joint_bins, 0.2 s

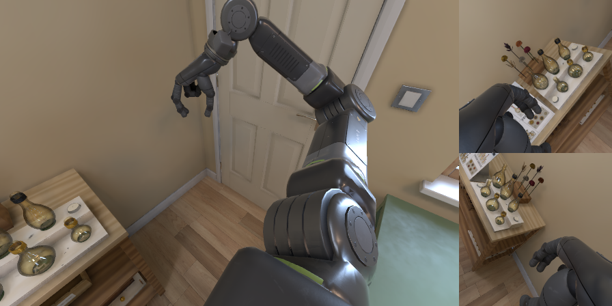R joints 132 89 -94 111 105 -87 1, 344 -398 1266, 0 0 -100, 90 43 0, 43, tips 15 18 124, 24 76 126, 7 76 125, -10 40 66, -21 39 60. L joints 91 74 -58 106 95 -85 8, 422 341 1247, 0 0 -100, -90 43 0, 44, tips 15 -17 124, 24 -77 125, 6 -76 125, -10 -40 66, -21 -39 59. Torso joints 389. Base. Head -57 40. Camera 34 -73 1492, 42 -65 -64, -84 -54 0

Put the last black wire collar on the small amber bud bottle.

128 128 128 128 128 128 127 115 128 128 128 128 128 128 128 128 128 128 128 128 128 128 128 128 128 128 128 128 128 128 117 128 128 128 128 128 128 128 128 128 128 128 128 128 128 128 128 132 177 105 128 128
